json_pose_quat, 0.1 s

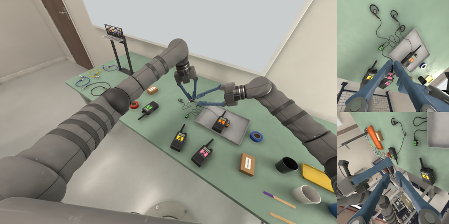R 587 -96 193, 14 88 -45, -44 -35 -82, 19. L 633 -59 166, -8 -36 -93, 8 -93 35, 3. Camera 98 9 625, 67 8 -74, 11 -99 0
{"right": {"position": [0.587, -0.096, 0.193], "rotation": [0.520, -0.819, 0.233, 0.061], "gripper": 0.019}, "left": {"position": [0.633, -0.059, 0.166], "rotation": [0.180, 0.982, 0.034, -0.045], "gripper": 0.003}}

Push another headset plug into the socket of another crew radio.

{"right": {"position": [0.588, -0.088, 0.190], "rotation": [0.519, -0.818, 0.242, 0.054]}, "left": {"gripper": 0.000}}
